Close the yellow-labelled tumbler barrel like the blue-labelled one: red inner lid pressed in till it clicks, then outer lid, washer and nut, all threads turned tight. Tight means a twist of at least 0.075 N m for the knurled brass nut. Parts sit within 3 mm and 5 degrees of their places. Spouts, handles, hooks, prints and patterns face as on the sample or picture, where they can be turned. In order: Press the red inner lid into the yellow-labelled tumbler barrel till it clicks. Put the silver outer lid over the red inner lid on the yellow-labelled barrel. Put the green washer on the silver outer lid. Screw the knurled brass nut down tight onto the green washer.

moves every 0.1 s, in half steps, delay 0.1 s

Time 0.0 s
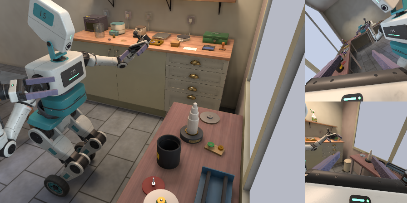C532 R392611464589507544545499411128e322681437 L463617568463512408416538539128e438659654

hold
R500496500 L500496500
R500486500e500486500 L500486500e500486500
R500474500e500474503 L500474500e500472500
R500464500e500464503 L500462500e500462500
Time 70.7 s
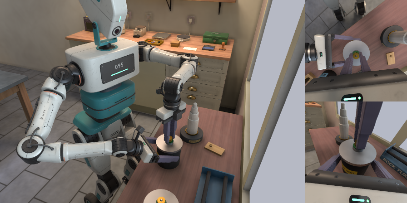C532 R521677429578547541546500411109e396634386 L519660427499600500580500559025e545600497

L504500498500602500510
L504500498498564499500
L502500497498522499500
L500500500
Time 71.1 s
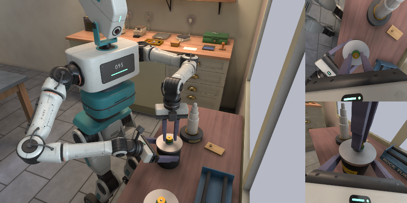C532 R521677429579547541546500411109e396634386 L519660427500600500600500505035e545599498

hold
hold
hold
L500500500500456500500
L500500500500414500500
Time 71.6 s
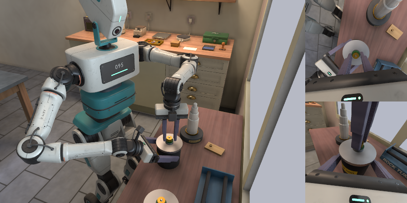C532 R521677429578547541546500411109e396634386 L519660427500600500600500509035e545599497

L500500500500400500500
L500500500500398500500
L500500500500396500500
L500500500500398500500
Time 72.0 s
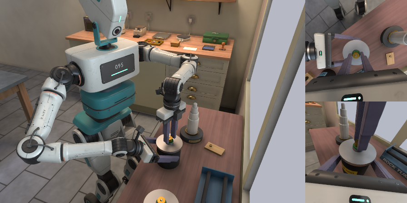C532 R521677429578547541546500411109e396634386 L519660427500600500565500576035e545599497

L500500500500398500500
L499500502500398500500
L499500502500398500500
L500500500500398500500
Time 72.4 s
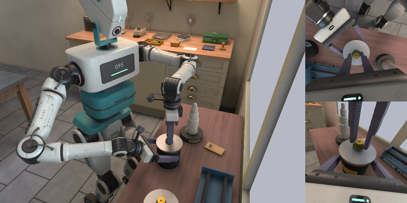C532 R521677429578547541546500411109e396634386 L519660427500600500493500600035e545599497

L500500500500396500500
L500500500500398500500
L500500500500398500500e502508501
L500500500498398499500
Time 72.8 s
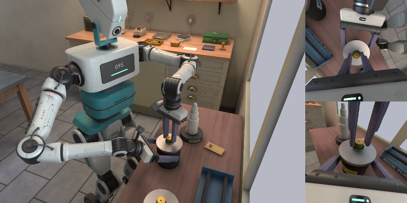C532 R521677429578547541546500411109e396634386 L519660427500600501424499565035e545599497

L500500500498398499500
L500498500500398500500
L500500500500398500500
L500500500500398500500
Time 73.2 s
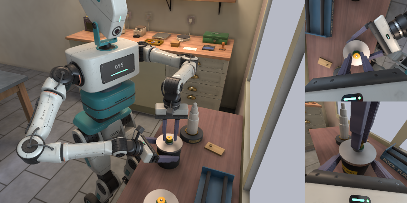C532 R521677429578547541546500411109e396634386 L519660427500600500400500493035e545600497

L500500500500396500500
L500500500500396500500
L500500500500398500500
L500500500500404500486
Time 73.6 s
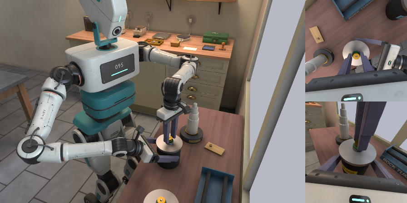C532 R521677429578547541546500411109e396634386 L519660427500600500435500424035e545601497

L500500500500430500500
L500500500500460500500
L500500500500484500500
hold
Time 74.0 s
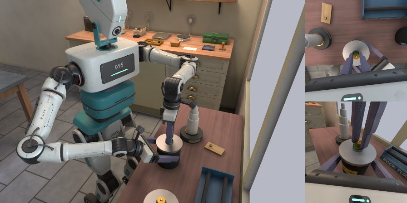C532 R521677429578547541546500411109e396634386 L519660427499600500475500403024e545601497

hold
L498500499500500500495
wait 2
L500500500500542500500
L500500500500586500500
L500500500500600500500
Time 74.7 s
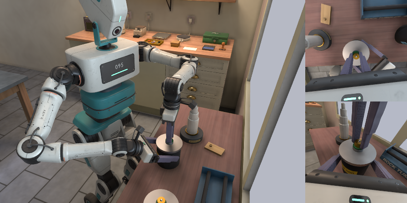C532 R521677429578547541546500411109e396634386 L519660427500600500464500407024e545601497

L500500500500600500500
L500500500500600500500
L502500501500598500500
L502500501500598500500
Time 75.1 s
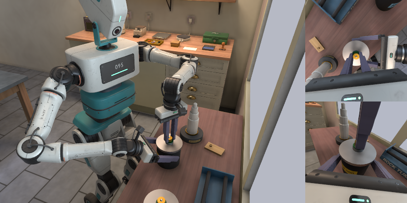C532 R521677429578547541546500411109e396634386 L519660427500600500409500458024e545600497

L502500501500600500500
L503500502500600500500
L503500502500600500500
L503500502500600500500
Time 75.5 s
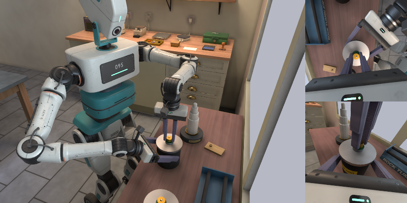C532 R521677429578547541546500411109e396634386 L519660427500600500406500533024e545600497

L504500501500600500500
L504500501500598500500
L506500502500598500500
L507500500500600500500
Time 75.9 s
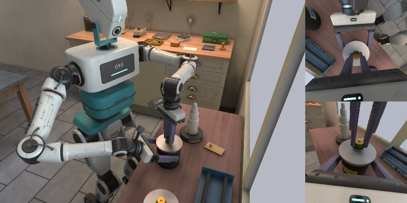C532 R521677429578547541546500411109e396634386 L518660427500600500455500589024e545600497

L507500500500600500500
L506500499498598499500
L507500497498596499500
L507500497498590499500
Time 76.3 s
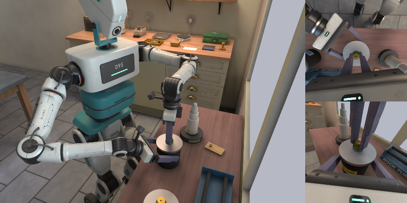C532 R521677429578547541546500411109e396634386 L518660428499600500529500596024e545600498

L507500497498582499500
L505500496498574499500
L505500496498566499500
L502500497498556499500
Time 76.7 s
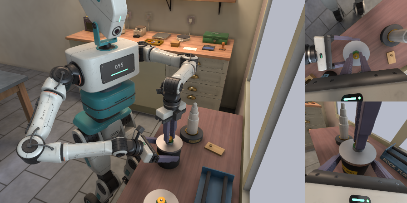C532 R521677429579547540545500411109e396634386 L519660428499600500580500560025e545600498

L501500498500544500500
L502500501500526500500
hold
hold
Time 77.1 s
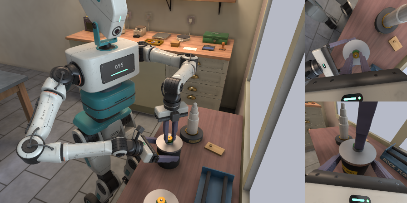C532 R521677429579547540545500411109e396634386 L519660427500600500595500532024e545600497

L500500503500502500514
hold
hold
hold
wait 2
